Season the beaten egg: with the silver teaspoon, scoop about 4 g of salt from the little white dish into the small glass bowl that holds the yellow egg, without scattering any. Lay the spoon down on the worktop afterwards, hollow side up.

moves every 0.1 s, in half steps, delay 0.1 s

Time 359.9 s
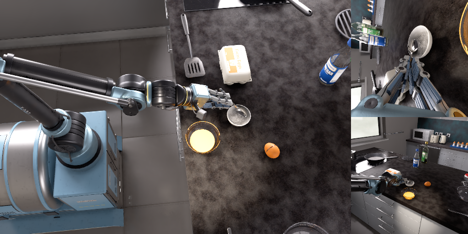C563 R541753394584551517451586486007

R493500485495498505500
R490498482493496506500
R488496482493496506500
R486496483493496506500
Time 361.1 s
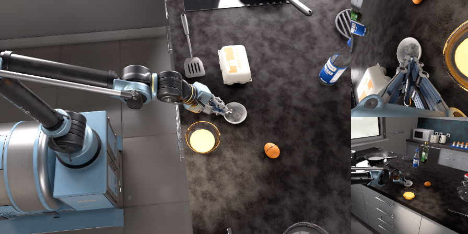C563 R536752388567574509437563456005

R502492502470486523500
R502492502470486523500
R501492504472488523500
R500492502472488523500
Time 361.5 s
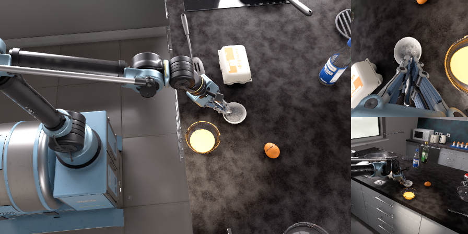C563 R537751388554584499433542438005

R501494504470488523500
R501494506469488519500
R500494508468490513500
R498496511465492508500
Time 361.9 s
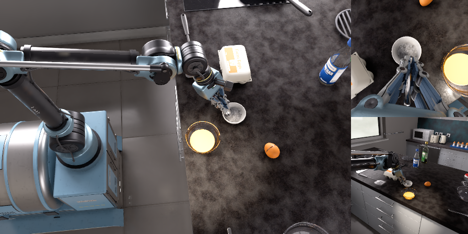C563 R537751389542590485434518427005

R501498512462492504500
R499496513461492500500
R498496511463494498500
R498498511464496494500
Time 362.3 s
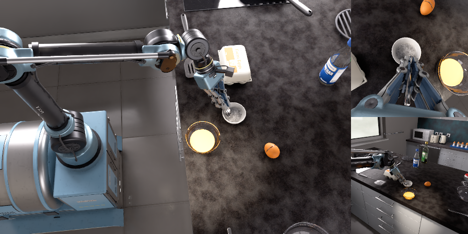C563 R537750391541584464438496421005

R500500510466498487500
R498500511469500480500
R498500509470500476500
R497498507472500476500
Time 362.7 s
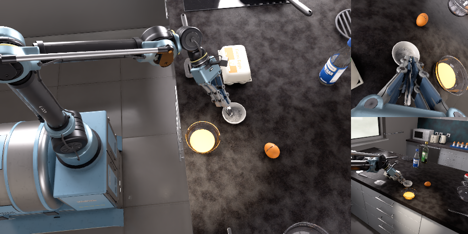C563 R538751393549569446438484423005

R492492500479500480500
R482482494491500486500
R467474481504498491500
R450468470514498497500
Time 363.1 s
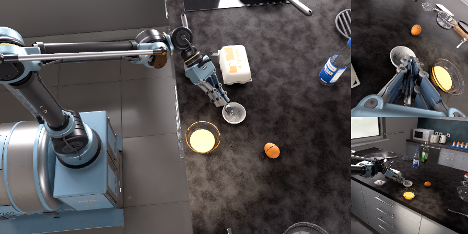C563 R536749393557555439436483425005

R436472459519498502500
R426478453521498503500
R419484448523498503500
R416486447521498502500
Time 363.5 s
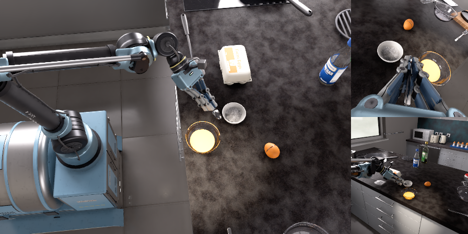C563 R523744385557563448437493423005

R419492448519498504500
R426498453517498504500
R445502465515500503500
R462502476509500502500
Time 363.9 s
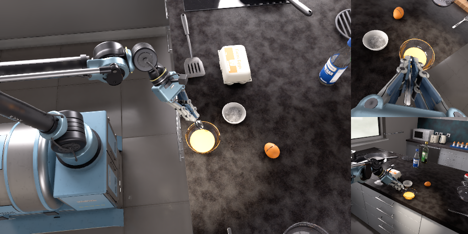C563 R508743375556571458439502421005

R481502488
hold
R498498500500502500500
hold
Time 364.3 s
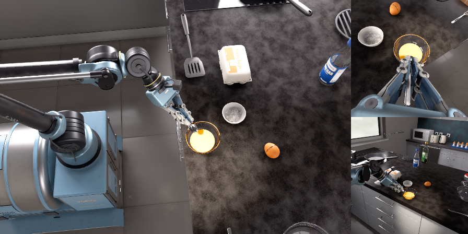C563 R504744373556573460439504421005

hold
R500490502497502497500
R501482506492504492500
R507472515485506487500
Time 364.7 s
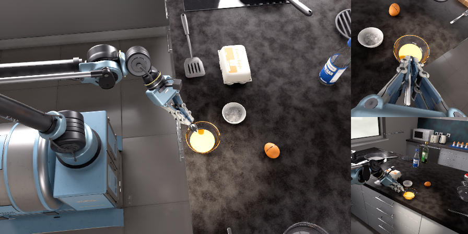C563 R505743373556572458437504422005

R512468526480510482500
R525478546477510479500
R532494562479510480500
R539516573482508484500
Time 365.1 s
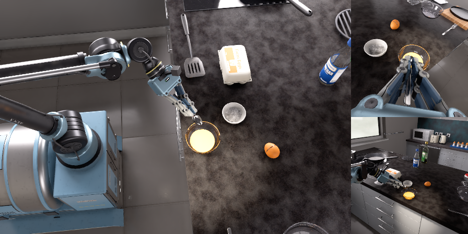C563 R508739380561557446433501426005

R537532574487508487500
R532552561492504492500
R523564546497502497500
R515566531
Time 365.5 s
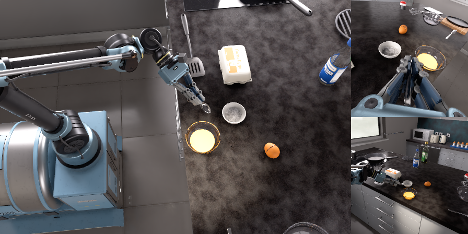C563 R516747393563547438430500429005

R512558524
R505542513
R501528506
R498514502
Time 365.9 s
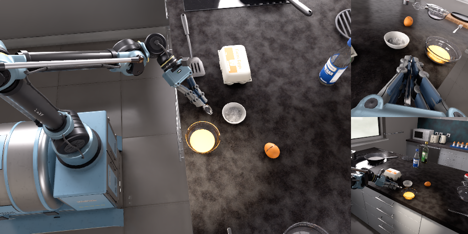C563 R518758397563547438430501429005

R498506500
R496500501
hold
R498498500
hold
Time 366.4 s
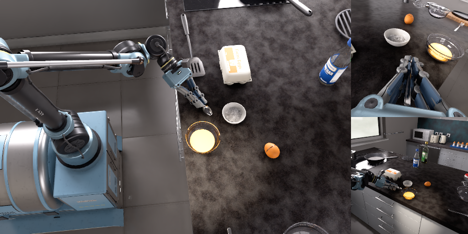C563 R518760398563547438430501429005

hold
R498496500500500500505
hold
hold
hold
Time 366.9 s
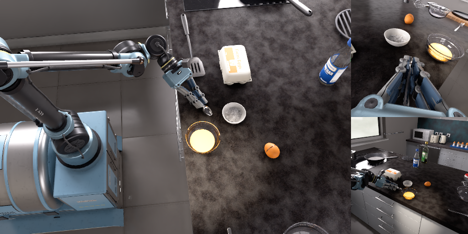C563 R518760398563547438430500429012

R498498500500500500505
hold
hold
hold
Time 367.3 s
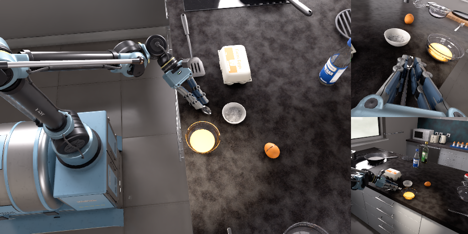C563 R518760398563547438430500429016

R496498499500500500504
hold
R498494500
R498490500
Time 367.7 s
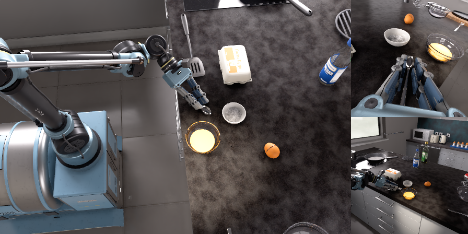C563 R518760397563547438430500429020

R495484503500500500503
R489476507502500502500
R481476515507500503500
R470480523513500505500
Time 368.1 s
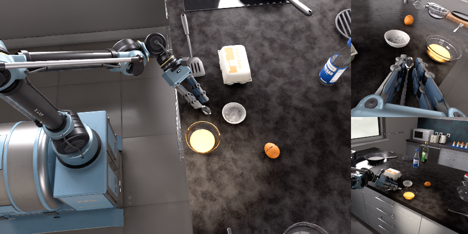C563 R518757398563548439430500429023

R467486528514500507500
R470490523512500508500
R481494515507500505500
hold
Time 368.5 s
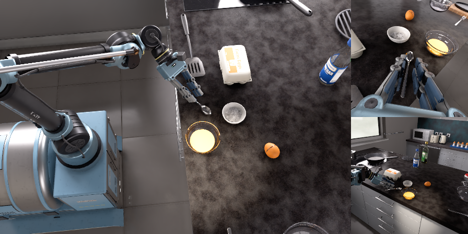C563 R512754403560556443430503429023

hold
R498498500
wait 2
R495500503
R493502506502500500500
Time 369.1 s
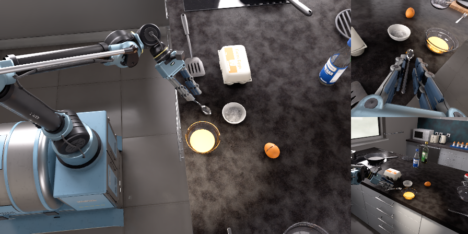C563 R511754404560557444430504429023

R492502508
R493502508
R495504507
R497508503
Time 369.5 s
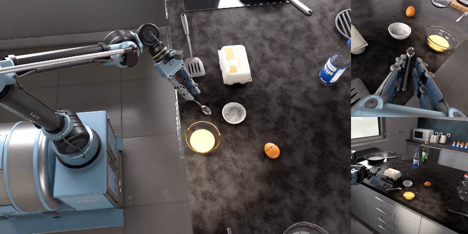C563 R510755405560557444430504429023

R496508501
R496508501
R498508500
R498508500
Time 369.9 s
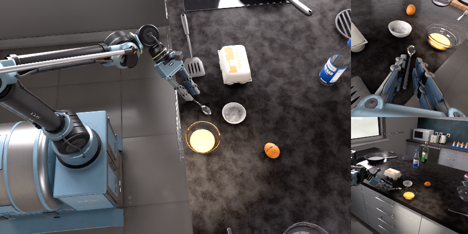C563 R510757405560557444430504429023

R498504500
R498502500
R498502500
R498504500
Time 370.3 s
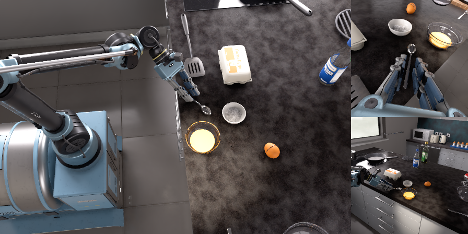C563 R510759405560557444430504429023

R498504500
R498498500
hold
hold
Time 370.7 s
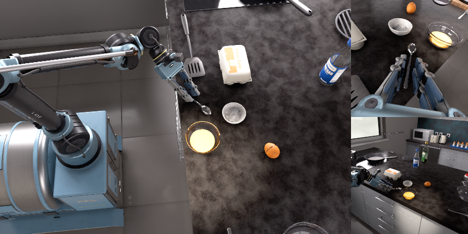C563 R510759406560557444430504429023

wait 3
R495498497500500498490
R493498495500500498486
hold
hold
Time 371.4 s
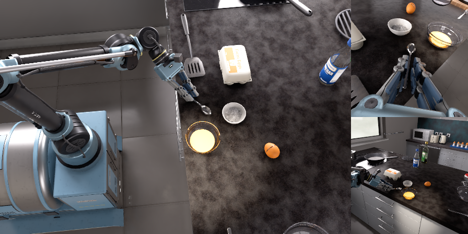C563 R510759405560557444430505429008

hold
R498498500500500500497
hold
hold
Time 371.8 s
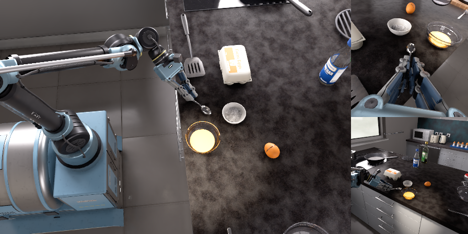C563 R510759405560557444430505429008

hold
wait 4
R498492500
R498486500502500500500
R498476500504500501500
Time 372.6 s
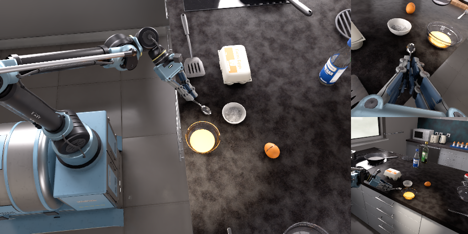C563 R510759405560557444430505429007

R500466498508498500500
R505454497516498500500
R512446491526498498500
R524444488538498496500
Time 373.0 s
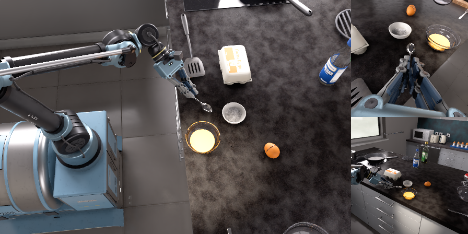C563 R510753405560561448430509429007

R533446482547498492500
R542454478553500488500
R549464473556504483500
R553480472556506477500
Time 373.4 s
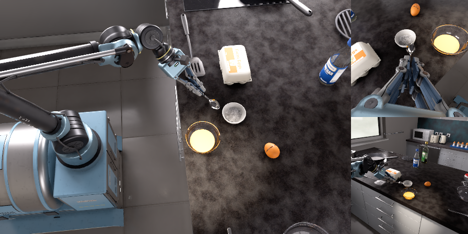C563 R517743402563571469431532435007

R553494472556508473500
R546508477553508472500
R539518481547508471500
R528522486539508473500
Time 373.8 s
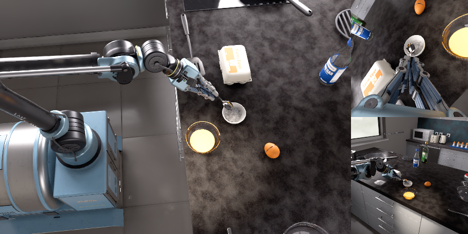C563 R528742396573568493437564457007

R518522490530506479500
R509518494521504485500
R501512496512504489500
R498506498505502495500
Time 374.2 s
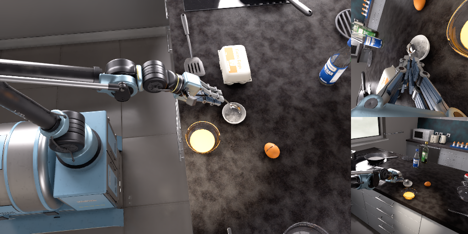C563 R533746394583556503446581476007

hold
hold
hold
R500502502
R503506505
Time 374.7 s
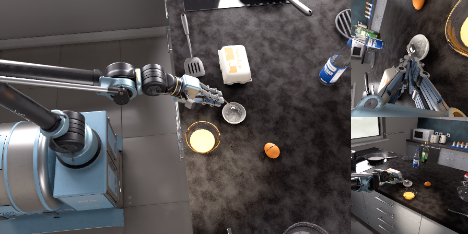C563 R533748394584554504448583478007

R504512509
R502516510
R502516508
R500514502
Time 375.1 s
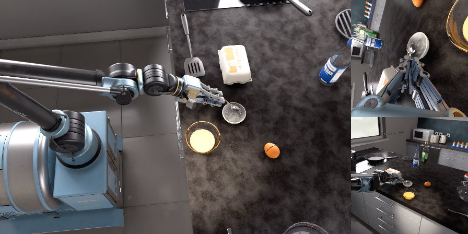C563 R534750395584554504448583478007

R497508495496498501500
R495502489495498503500
R494498483493496506500
R492498481493496506500
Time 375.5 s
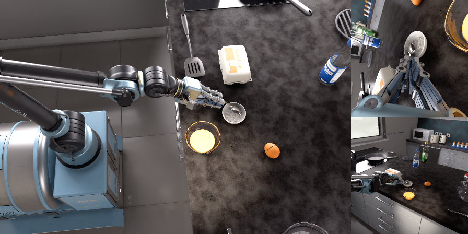C563 R534753395584555504447582476007

R489496480493496506500
R486496483491496506500
R486496485486496509500
R487494487480494513500
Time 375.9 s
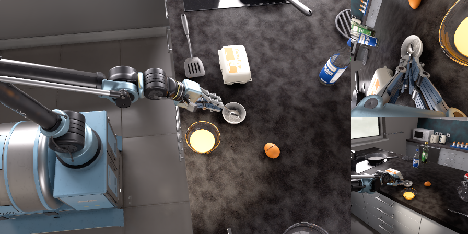C563 R532753391581558503445578470007

R490492490477490515500
R490492494473488518500
R496492499471488519500
R500492502469488519500
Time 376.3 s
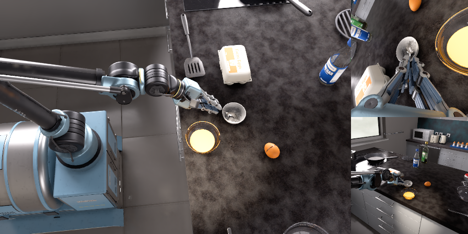C563 R530752389575567498440566455007

R502492502467486520500
R502492502468486521500
R501492504468486521500
R501492504470486521500
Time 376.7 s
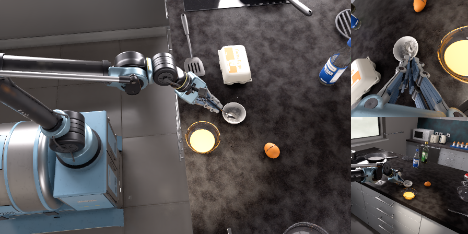C563 R531751389565575489437545437007

R501492504470486521500
R503492503467486520500
R501494506467488516500
R500496508465490510500
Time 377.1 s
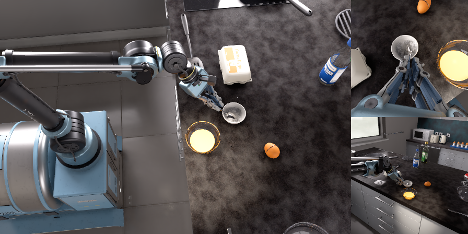C563 R531750390555581478439521423007

R498496511464492504500
R497496515461492499500
R495498513460494497500
R497500513462494494500
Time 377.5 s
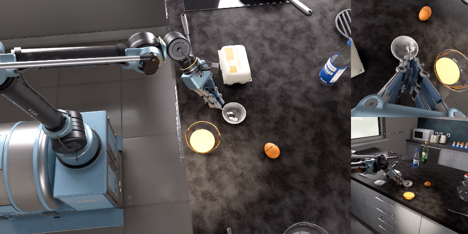C563 R531749392554575461444498417007

R498502511465496489500
R496500511467498483500
R496500511470500476500
R498500511472500474500
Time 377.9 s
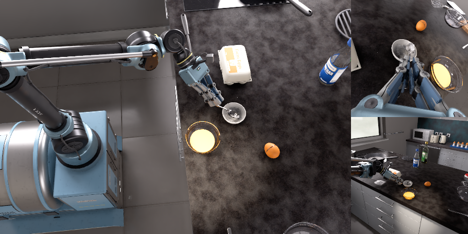C563 R531750394560559445445480419007

R495498505476500475500
R491492498483500477500
R479480486495500487500
R466472475509498494500
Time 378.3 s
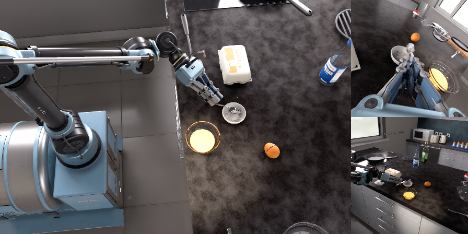C563 R531750396568537437441477422007

R446468459518498500500
R433474447521498503500
R423480439522498505500
R423484439524498505500
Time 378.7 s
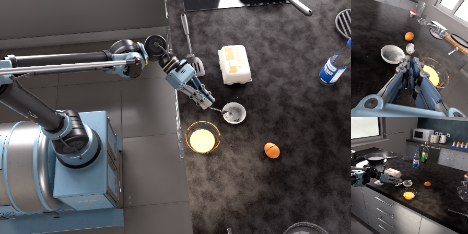C563 R521745388569542442442485420007

R423488439522500505500
R430494444520500506500
R445500457515500505500
R463502471509502502500
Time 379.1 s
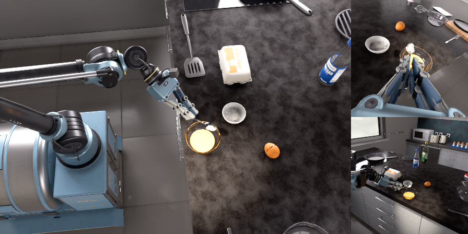C563 R507743376568554450443495418007

R480502486504502501500
hold
hold
hold
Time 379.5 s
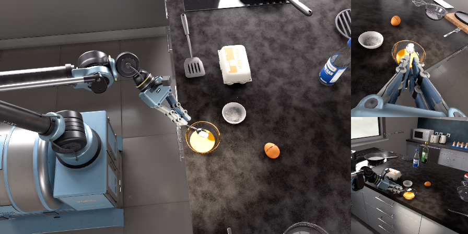C563 R502744372567557452443498418007

hold
hold
R498496500
R498494500508500500500
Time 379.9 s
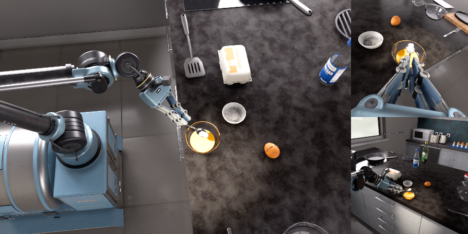C563 R502744372567557452443498418007

R500492502519502502500
R501490504535504502500
R503488503548506504500
R502486502558510503500
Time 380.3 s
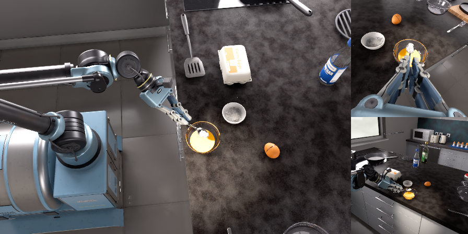C563 R503743373565564459441508419007

R505486497562512503500
R505486493564514502500
R504490489564518500500
R501494487564524494500
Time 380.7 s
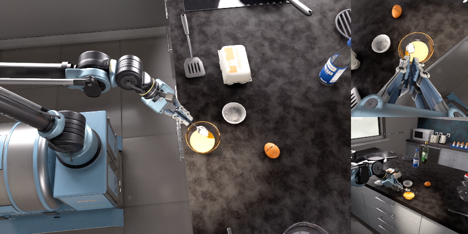C563 R504741372561577484435538434007

R497498486562530486500
R491502488562536476500
R490504490563542470500
R490506492562544468500
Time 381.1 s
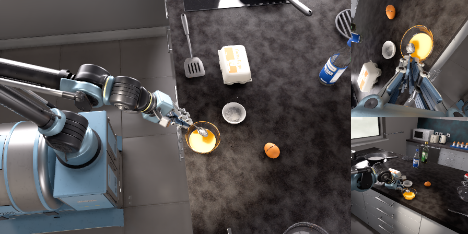C563 R504741370568573505431566471007

R490504494559542469500
R491504496550534475500
R494498499535526482500
R504484507516512490500
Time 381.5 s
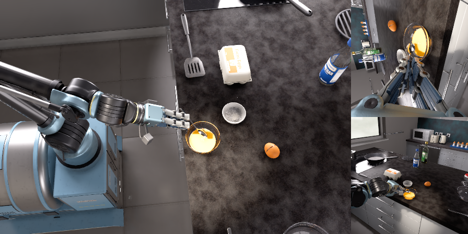C563 R502742369584554510445581520007

R516466519499500496500
R536460533486490503500
R552464550479484505500
R567480563473482506500
